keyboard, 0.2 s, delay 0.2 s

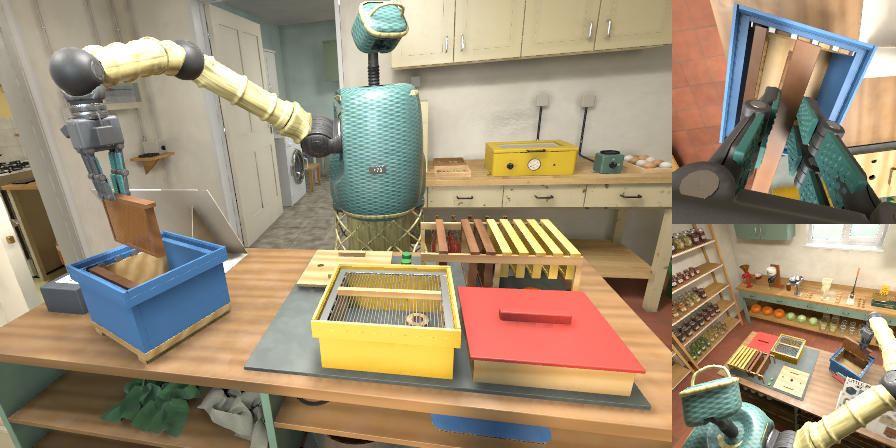R -487 162 765, 1 100 1, 60 -2 80, 19. Base. Camera 497, -2 34 94, 100 7 0

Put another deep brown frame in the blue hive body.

> a2 f6 x10
